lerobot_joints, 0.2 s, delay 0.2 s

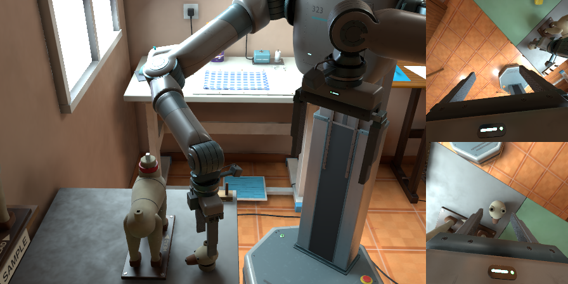R joints 68 18 -92 83 -111 79 -82, 620 -56 98, 0 -1 -100, 52 86 0, 80. L joints 102 43 -88 102 -79 98 -119, 597 233 457, 0 0 -100, 0 -100 0, 128. Torso joints 839. Base. Camera 1258 498 920, -66 -54 -52, -64 77 0
{"right_j1.pos": 67.6, "right_j2.pos": 18.4, "right_j3.pos": -91.6, "right_j4.pos": 82.7, "right_j5.pos": -110.7, "right_j6.pos": 79.1, "right_j7.pos": -82.2, "right_grip.pos": 63, "left_j1.pos": 102.0, "left_j2.pos": 42.7, "left_j3.pos": -87.8, "left_j4.pos": 102.3, "left_j5.pos": -79.2, "left_j6.pos": 98.1, "left_j7.pos": -119.4, "left_grip.pos": 100, "t1.pos": 838.6, "forward.pos": 0.0, "left.pos": 0.0, "turn_left.pos": 0.0}

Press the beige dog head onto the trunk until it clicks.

{"right_j1.pos": 66.9, "right_j2.pos": 18.2, "right_j3.pos": -91.9, "right_j4.pos": 81.6, "right_j5.pos": -111.2, "right_j6.pos": 78.2, "right_j7.pos": -82.7, "right_grip.pos": 63, "left_j1.pos": 102.0, "left_j2.pos": 42.6, "left_j3.pos": -87.8, "left_j4.pos": 102.3, "left_j5.pos": -79.2, "left_j6.pos": 98.1, "left_j7.pos": -119.4, "left_grip.pos": 100, "t1.pos": 838.6, "forward.pos": 0.1, "left.pos": 0.0, "turn_left.pos": 0.0}
